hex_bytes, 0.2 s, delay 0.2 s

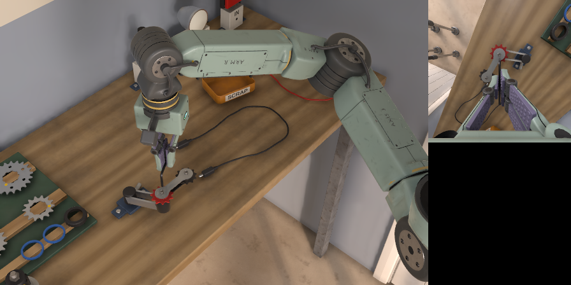R -92 809 729, 0 100 0, -97 0 24, 3. Camera 940, 0 72 69, 100 0 0

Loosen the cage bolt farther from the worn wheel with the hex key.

83180080A800800800FFF
